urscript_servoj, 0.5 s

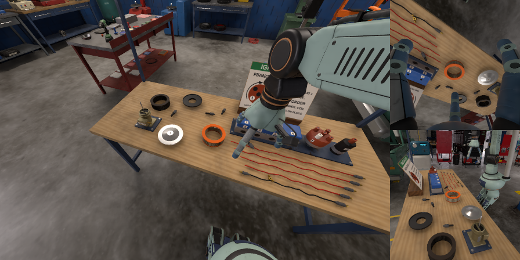R joints -22 -9 110 -3 72 -67, 322 124 365, 0 0 -100, 0 100 0, 142, tips 0 -82 147, 71 41 147, -71 41 147. Torso joints 284. Base. Camera 44 231 709, 60 17 -78, 27 -96 0
servoj([-0.3872, -0.1507, 1.9135, -0.0504, 1.2597, -1.1710])
rq_move(0)
set_thumb([0.000, -0.082, 0.147])
set_index([0.071, 0.041, 0.147])
set_middle([-0.071, 0.041, 0.147])
set_torso([0.284])
set_base([0.000, 0.000, 0.0000])

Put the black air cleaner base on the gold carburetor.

servoj([-0.3886, -0.1499, 1.9130, -0.0511, 1.2601, -1.1694])
set_base([0.047, 0.070, 0.0212])
